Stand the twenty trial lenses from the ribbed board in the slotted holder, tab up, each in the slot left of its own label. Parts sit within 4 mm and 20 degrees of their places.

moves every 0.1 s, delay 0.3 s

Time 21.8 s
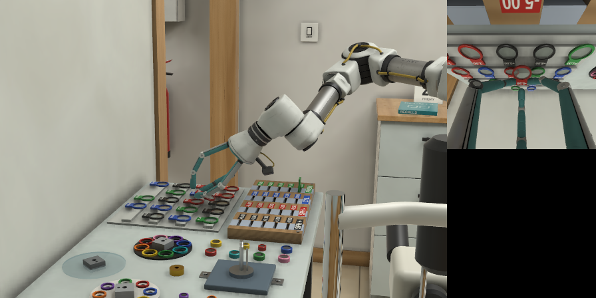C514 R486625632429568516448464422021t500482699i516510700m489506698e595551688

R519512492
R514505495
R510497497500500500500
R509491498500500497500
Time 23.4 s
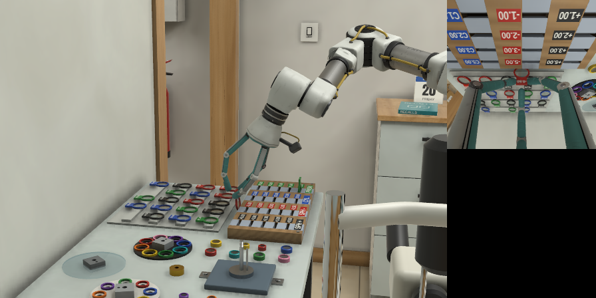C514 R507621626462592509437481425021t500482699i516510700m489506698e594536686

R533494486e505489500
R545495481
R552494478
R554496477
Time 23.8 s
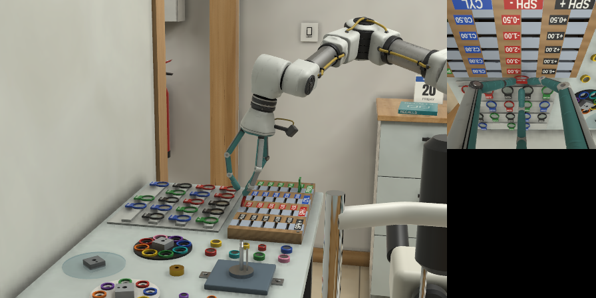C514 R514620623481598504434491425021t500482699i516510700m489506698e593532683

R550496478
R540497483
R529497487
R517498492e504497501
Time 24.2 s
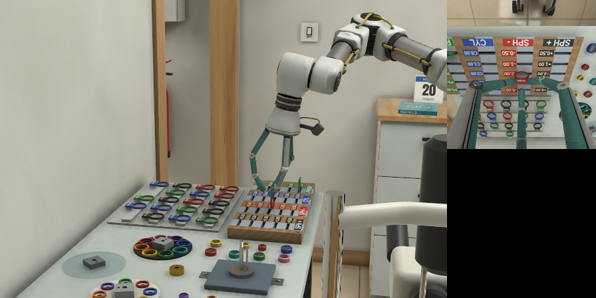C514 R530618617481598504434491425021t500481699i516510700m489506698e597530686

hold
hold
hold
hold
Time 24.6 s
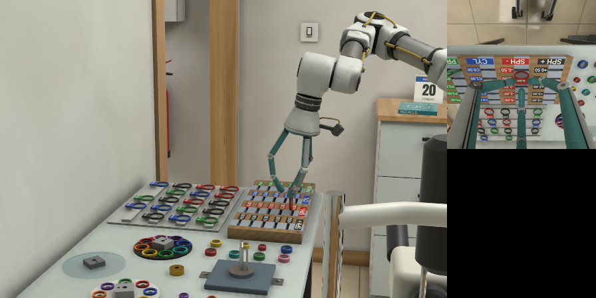C514 R538618614481598505434491425021t500481699i516510700m489506698e599529686

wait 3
R500499498
hold
hold
R501500499500500502500
R502501500499499504500
R503503500499499504500
R503503500499499503500
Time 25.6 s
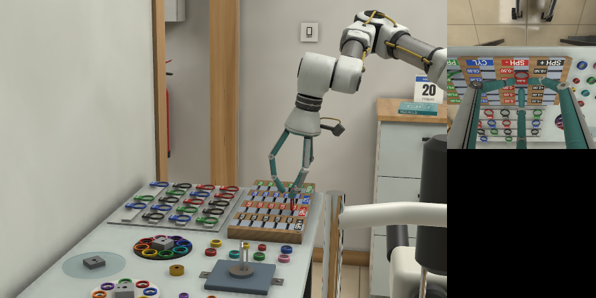C514 R537618613482598504434491425021t500481699i516510700m489506698e599529686

R502504499
R501505498
R501506498
R501507498
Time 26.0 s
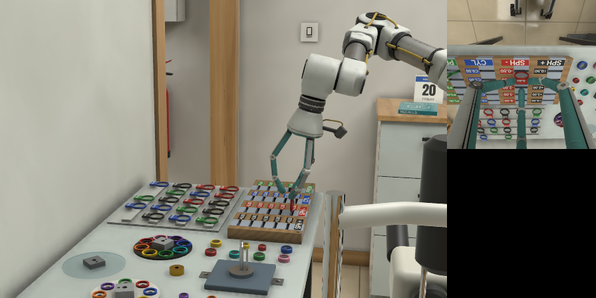C514 R538619614478597503435487425021t500481699i516510700m489506698e600531688

R500507499
R500507499
R500507499
R501506499
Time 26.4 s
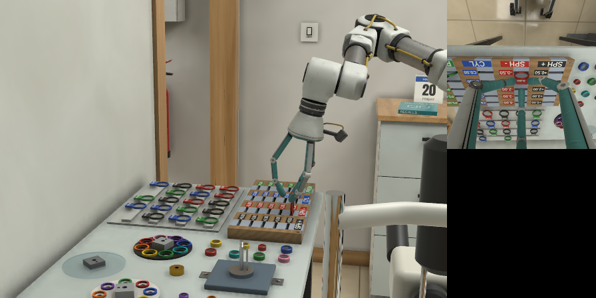C514 R538621613478597503435487425021t500481699i516510700m489506698e600532688

R501504499
hold
hold
hold
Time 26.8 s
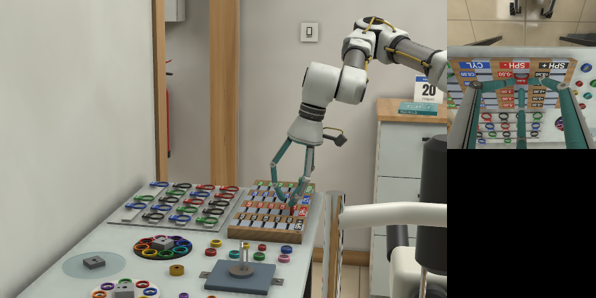C514 R538624614478597503435487425021t500481699i516510700m489506698e599533688

Rt500503499i496495498
Rt500501500i498498499
Rt500499500i501500500
Rt500499500i501501500m499501500
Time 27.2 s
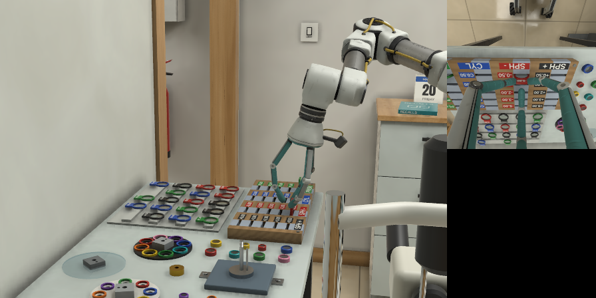C514 R538624614478597503435487425021t500481699i516510700m489506698e599534688

Rt500498500i502501500m498501500
Rt500498500i502501500m497502500
Rt500496500i503501500m496502500
Rt500498500m494503501
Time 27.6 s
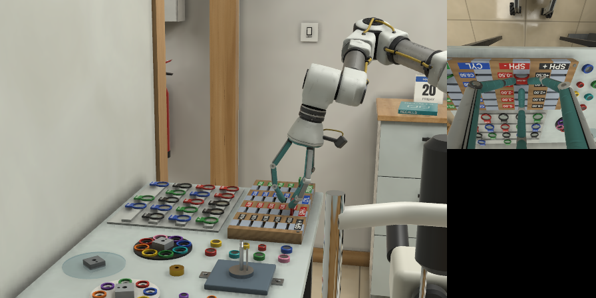C514 R538624614478597503435487425024t500480700i517512700m488507698e599534688

Rm495503501
Rm496502501
R500499498i500499500
R495494499
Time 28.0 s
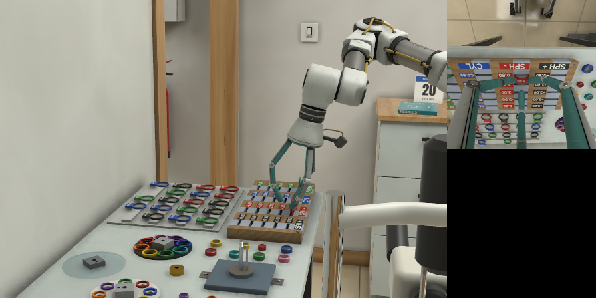C514 R538624614478597503435487425032t500477700i520513700m482510699e599534688

R489489501
R480485502501500501500
R472486502501500502500e495493495
R459492501501500503500e487496490
R448498500501500504500m499501500
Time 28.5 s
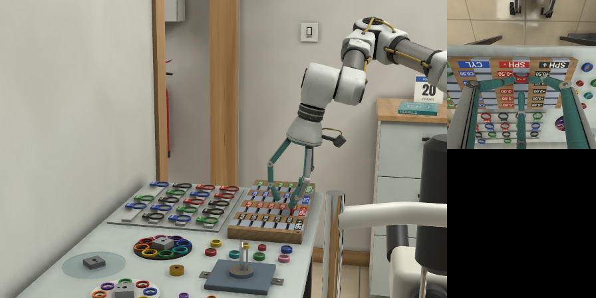C514 R536622614478597503435487425033t500477700i520512700m481511699e599533688

R439502500502500505500
R435504500502500505500
R434505500502501506500e471509477
R434504500501501506500e473508477
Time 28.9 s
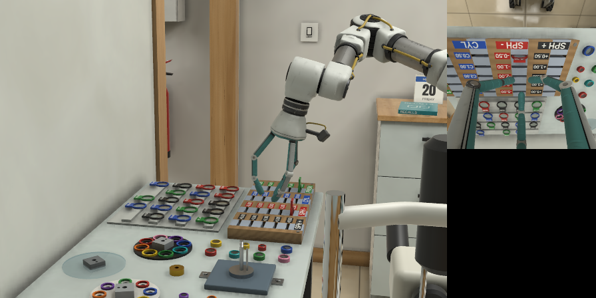C514 R522620615475597504436486425034t500477700i520512700m480512699e593532683

R434505500502500506500
R434504500501500507500
R434505500502500507500
R434505500502500507500e472515470
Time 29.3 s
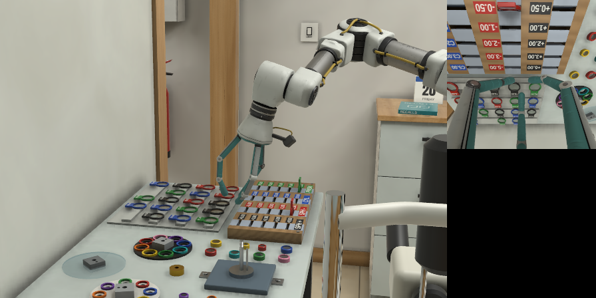C514 R500622615470595506436484425034t500477700i520512700m480512699e583534675

R434505500502500506500e472516467
R435505499502500506500e473514464
R439504500502501506500
R445504499502501506500
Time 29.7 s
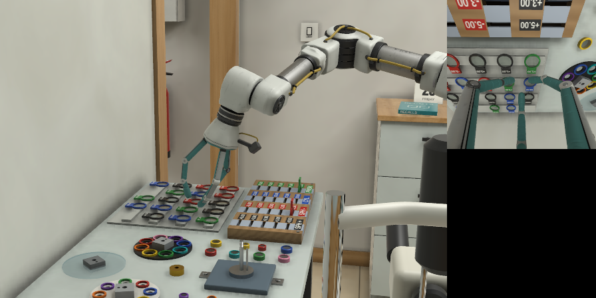C514 R478624615464593507437482425034t500477700i520512700m480512699e574539665

R457502499
R469501499501500504500
R482500500
hold
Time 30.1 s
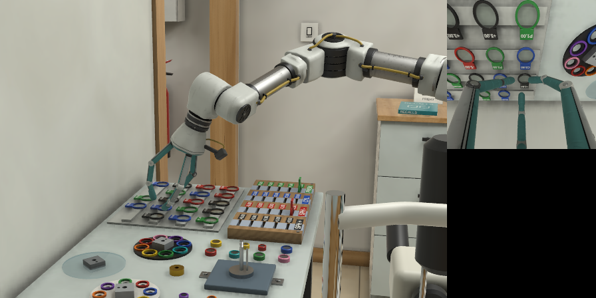C514 R458626615459591509437480425034t500477700i520512700m480512699e566544653

hold
hold
hold
hold
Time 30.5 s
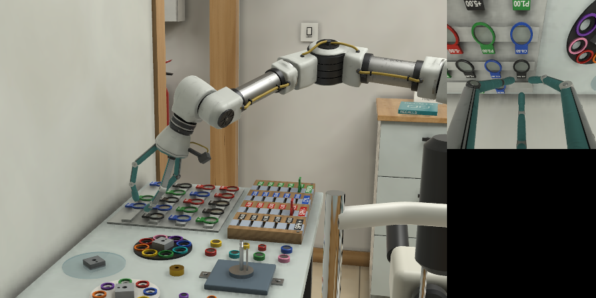C514 R452626616457590510438478425034t500477700i520512700m480512699e564545650

hold
R499507499
R497515499
R497520499
R498519499
R500511499499500500500
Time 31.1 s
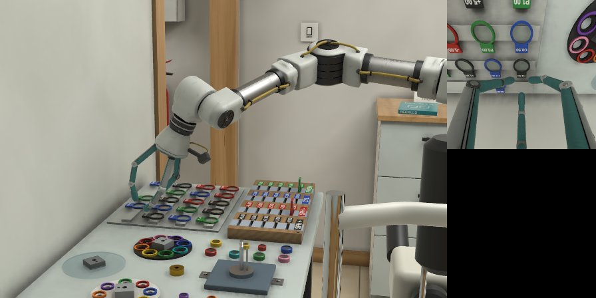C514 R451627616457590510438478425034t500477700i520512700m480512699e564547650

R501505499
hold
Rt500503500i497498499m502499500
Rt500505500i495497499m504498500
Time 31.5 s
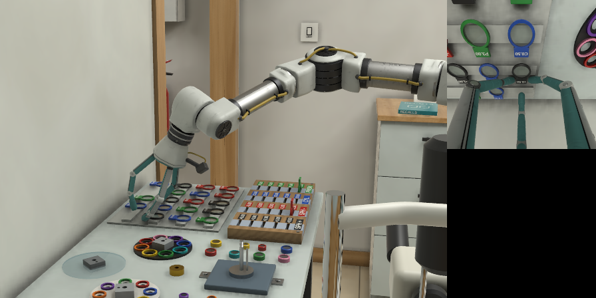C514 R451633616457590509438478425034t500477700i520512700m480512699e564550649

Rt500505500i495497500
Rt500501500i501500500m504498500
Rt500503499i496497499m503498499
Rt500504499i495496498m503498499
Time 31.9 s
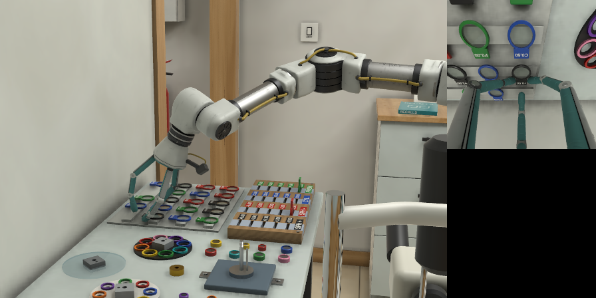C514 R451633616457590509438478425027t500480700i517510699m482511699e564550650

R501498499t500505499i493495498m503498499
R502492498501500502500i495495498e501494501
R505485497502500505500
R514481494502500508500
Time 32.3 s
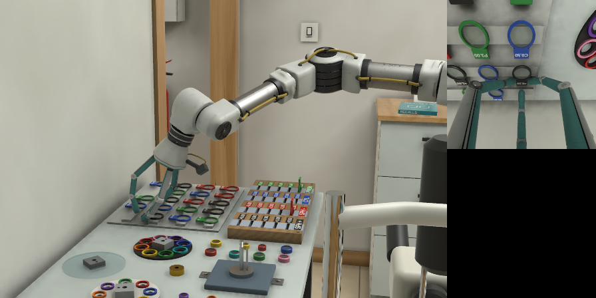C514 R451633616457590509438478425023t500481699i516511699m486508698e564550649

R525481490502500510500
R540485483503500512500
R552489477503500513500
R561493473503500513500e520496531
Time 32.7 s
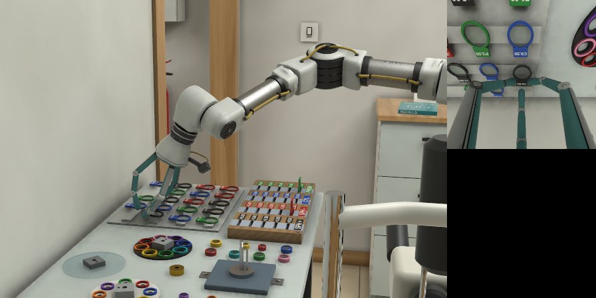C514 R452629615452587510439476424022t500482699i516511699m488507698e566546654

R564496472502500512500e518501527
R563499472502500511500e514505521
R559501474502500511500e509508514
R550506479502500510500i497494499
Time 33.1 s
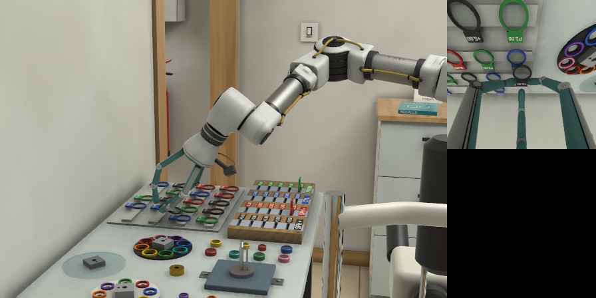C514 R468625609440579513443470424022t500482699i516511699m488507698e573544665

R540511485502500509500
R529514491
R520512494
R514505496
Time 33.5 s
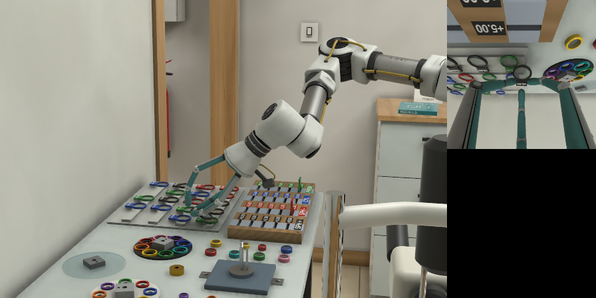C514 R485626602431571515447465423022t500482699i516511700m488507698e575547668

R510497496
R508491497500500497500
R507487497499500494500
R508485498497500487500e505476502
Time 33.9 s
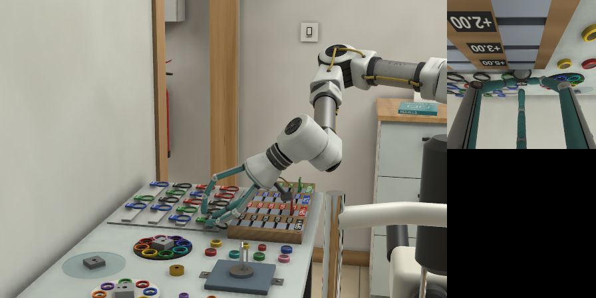C514 R492629600428568515449463423022t500482699i517510700m488507698e575550669

R509484497496500481500
R510482497495500477500
R511483496494500475500
R512484496494500474500
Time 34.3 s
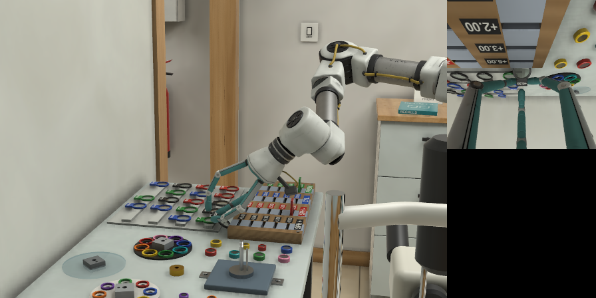C514 R494626599434574514446466423022t500482699i517510700m488507698e576544669

R513486495494500474500
R515488495494500474500
R518490494495500475500
R526491492496500482500i495494498e499490496
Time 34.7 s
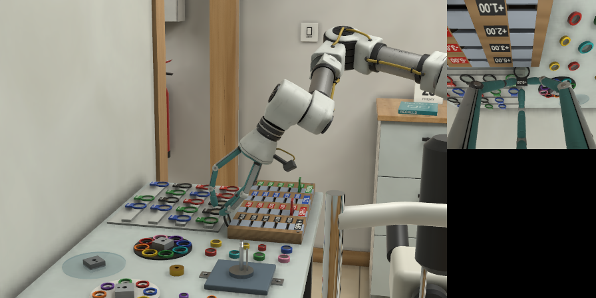C514 R499622599457590509438478425022t500482699i517510700m488507698e577536668

R535493490e505491503
R547494488
R554495488
R556496487e513493513
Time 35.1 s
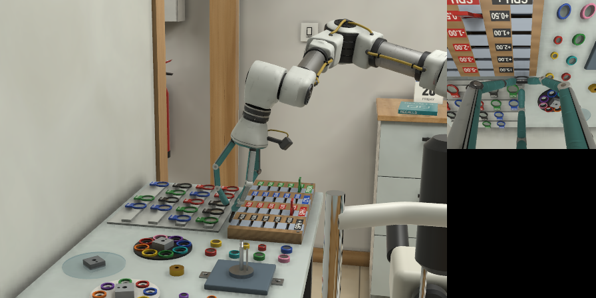C514 R506620597480598504434490426022t500482699i517510700m488507698e576532666

R552496488e512492511
R541497490e509492507
R530497492
R517498495
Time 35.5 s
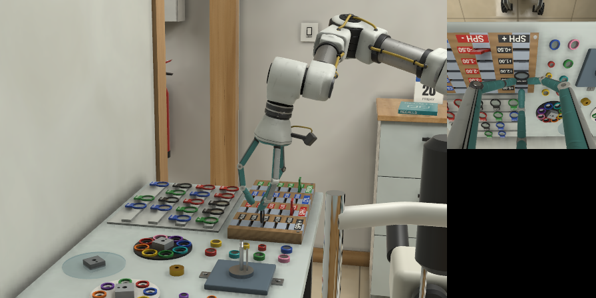C514 R523619593481598504434490426022t500482699i517510700m488507698e580529670

hold
hold
hold
R501499499
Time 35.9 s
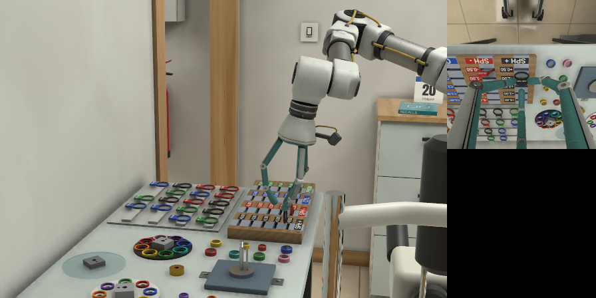C514 R533618591481598504434490426022t500482699i517510700m488507698e582528671

hold
R501500499500499501500
R502501499500499502500
R502503499
R502505499500500502500
R501506499
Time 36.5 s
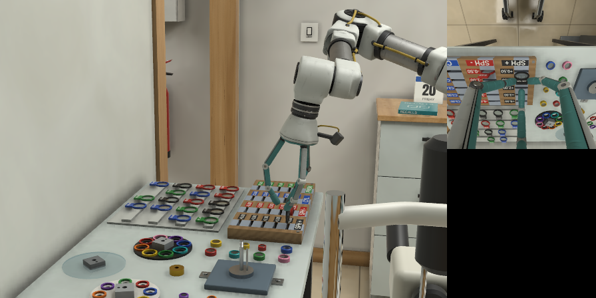C514 R533618591481598504434490425022t500482699i517510700m488507698e582528671

R501507499
R501507499
R501507499
R501507499
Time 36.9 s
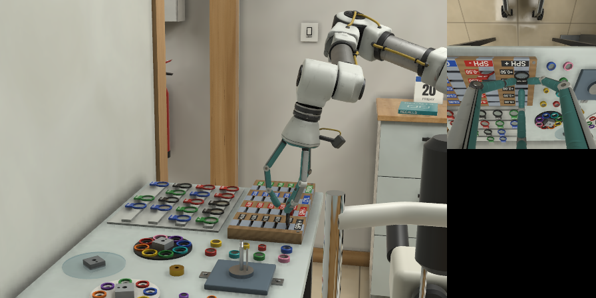C514 R533620591479598503435489425022t500482699i517510700m488507698e582529671

R500507499
R501507499
R501506499
R501504499
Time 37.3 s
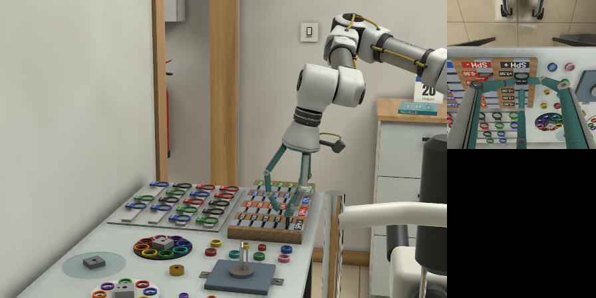C514 R533622591479598503434489425022t500482699i517510700m488507698e581531672

hold
hold
R500500499
hold
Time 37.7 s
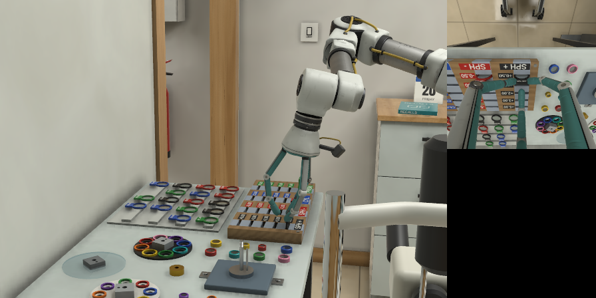C514 R533624591479598503434489425022t500482699i517510700m488507698e581532672

hold
R500501499
hold
hold
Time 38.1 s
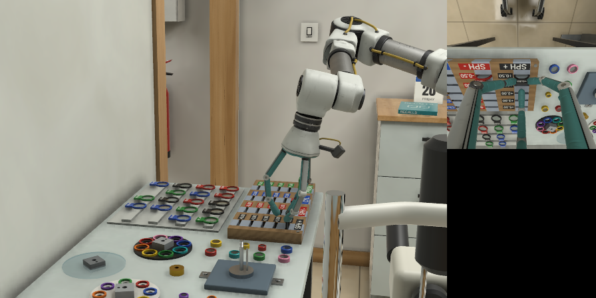C514 R533625591479598503434489425022t500482699i516510700m488507698e581532672

hold
Rt500502500i497496499
Rt500501500i499499500
Rt500499500i501500500m499500500
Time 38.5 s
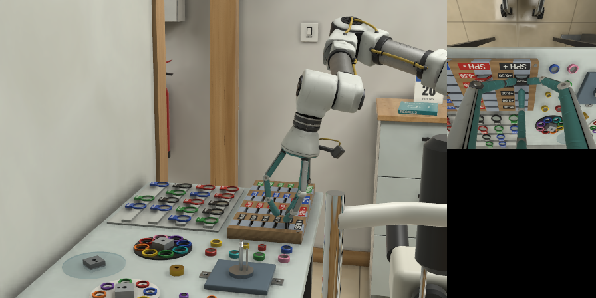C514 R533625591479598503434489425022t500481700i516511700m488507698e581532672

Rt500499500i502500500m498501500
Rt500498500i502501500
Rt500497500i502501500m497502500
Rt500497500i503501500m497502500
Ri502500500m496502501
Rm496502501
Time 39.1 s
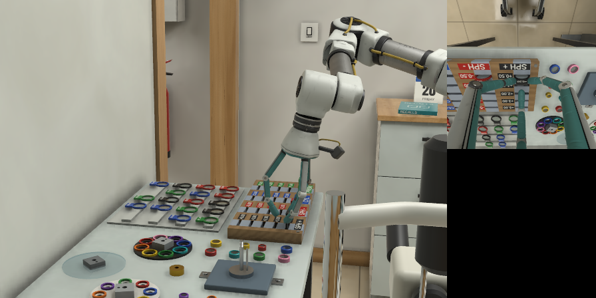C514 R533625591479598503434489425027t500479700i519512700m486508698e581533672

hold
R499497499
R494492500
R486487502
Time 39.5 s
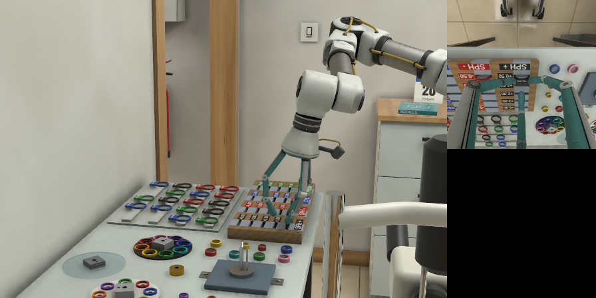C514 R533625591479598503434489425033t500477700i521512700m481511699e581532672

R476485505501500501500
R466488509501500503500e500497499
R455495514501500505500e498503499
R445501518502500506500e494507496
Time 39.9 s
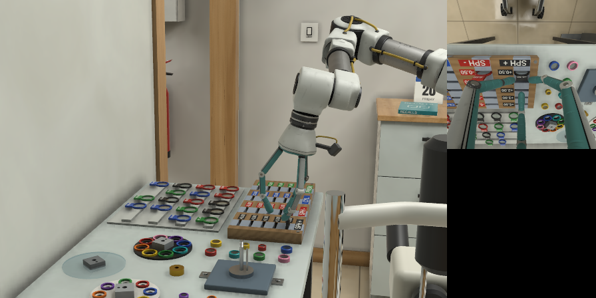C514 R529622592479598503435489425033t500477700i521512700m481511699e581531671

R439505520502500507500e492512495
R435506521502500508500e491513494
R435506521502500508500e490512492
R436507522502500509500
